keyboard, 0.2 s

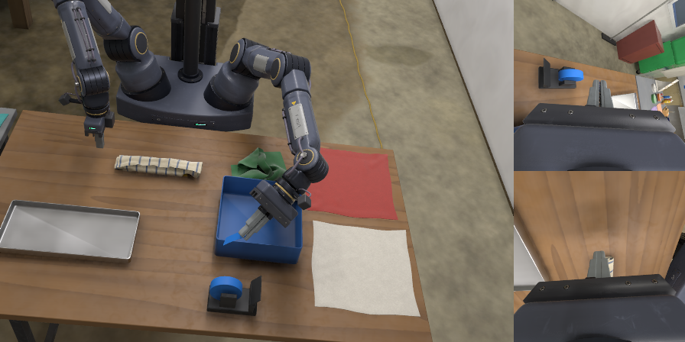R -319 1160 1147, 0 100 -3, 3 3 100, 0. L 101 1030 764, -63 54 -56, -73 -66 20, 2. Base. Camera 1248, 9 73 68, 99 -12 0

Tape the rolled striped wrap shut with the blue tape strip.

L> a23 r3 w26 i2 e5 j1 x1
